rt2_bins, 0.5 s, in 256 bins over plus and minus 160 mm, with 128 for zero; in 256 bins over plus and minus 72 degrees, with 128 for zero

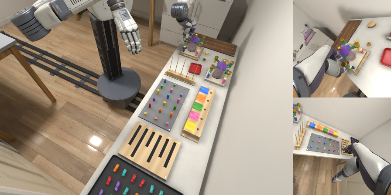R 504 -149 1088, 0 0 -100, 100 0 0, 96, tips 15 -12 123, 21 106 124, 4 106 125, -13 107 122, -28 104 102. L 469 300 918, 0 0 -100, -6 -100 0, 8, tips 15 -30 124, 15 -63 125, 7 -45 62, -10 -43 56, -22 -41 51. Base. Camera 1014 -471 1517, -44 38 -81, 61 79 4

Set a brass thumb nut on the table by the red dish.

0 128 128 128 128 128 128 0 128 128 128 128 128 128 128 128 128 128 128 128 128 128 128 128 128 130 127 128 35 218 128 131 128 128 125 128 128 129 133 128 130 131 128 128 129 128 128 128
